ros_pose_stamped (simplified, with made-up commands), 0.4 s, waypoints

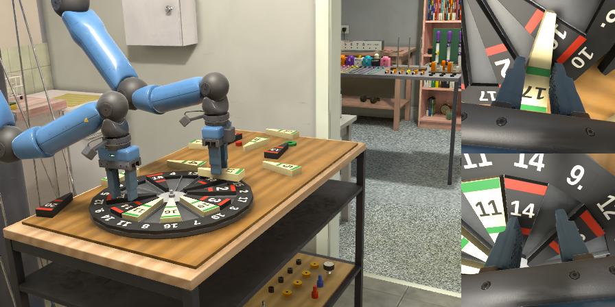R 500 -89 71, 2 0 -100, -100 -5 -2, 42. L 639 143 87, 0 0 -100, -15 99 0, 32. Base. Camera 1437 -1093 569, -50 82 -29, 86 51 -5
right_pose: {position: {x: 0.4996, y: -0.0886, z: 0.0711}, orientation: {x: -0.724, y: 0.689, z: -0.008, w: 0.010}}
right_gripper: {position: 0.0423}
left_pose: {position: {x: 0.6385, y: 0.1428, z: 0.0866}, orientation: {x: 0.075, y: -0.997, z: -0.001, w: 0.000}}
left_gripper: {position: 0.0322}
base: {forward: 0.0000, left: 0.0000, turn_left: 0.000}

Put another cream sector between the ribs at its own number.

right_pose: {position: {x: 0.3981, y: -0.1051, z: 0.0731}, orientation: {x: -0.751, y: 0.659, z: -0.024, w: 0.039}}
left_pose: {position: {x: 0.6530, y: 0.0880, z: 0.0867}, orientation: {x: 0.121, y: -0.993, z: 0.001, w: -0.002}}
left_gripper: {position: 0.0263}
base: {forward: -0.0001, left: 0.0000, turn_left: 0.000}
